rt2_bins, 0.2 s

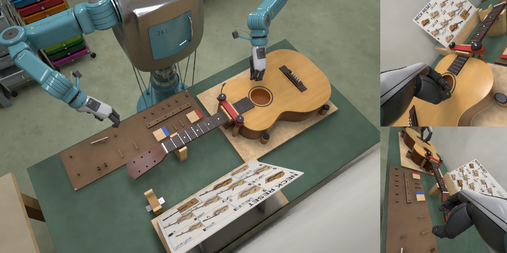R 366 -401 204, 0 0 -100, 77 64 0, 41, tips 15 19 125, 24 74 126, 6 74 125. L 462 202 167, -1 -1 -100, -95 30 0, 0, tips 16 -40 124, 23 -54 125, 6 -55 125. Base. Camera 919 -389 1089, -38 24 -89, 52 85 0

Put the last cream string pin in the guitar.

0 128 128 128 128 128 128 147 128 128 128 128 128 128 128 128 128 136 164 130 128 128 143 255 128 128 128 128 128 128 128 128 128 128 128 128
